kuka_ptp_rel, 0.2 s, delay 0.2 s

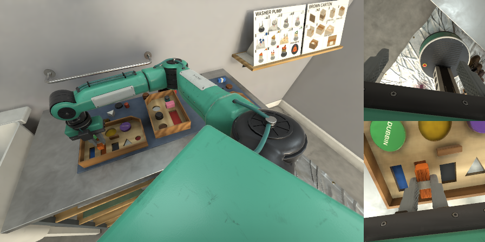R joints 79 27 -85 101 81 -93 102, 548 -70 80, 0 0 -100, -47 -88 0, 19. L joints 101 62 -69 116 110 -115 60, 447 307 345, 0 0 -100, 0 -100 0, 110. Torso joints 575. Base. Head -50 50. Camera 91 -68 566, 42 -49 -77, -76 -64 -1

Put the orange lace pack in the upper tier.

R: PTP_REL {A1 0.03, A2 -0.07, A3 -0.13, A4 -0.04, A5 0.02, A6 0.10, A7 0.05}
R: GRIP(8.9)
L: PTP_REL {A1 -0.02, A2 -0.01, A3 -0.01, A4 -0.06, A5 -0.02, A6 0.00, A7 -0.05}
SET_base({forward -0.4, left -0.2, turn_left 0.00})
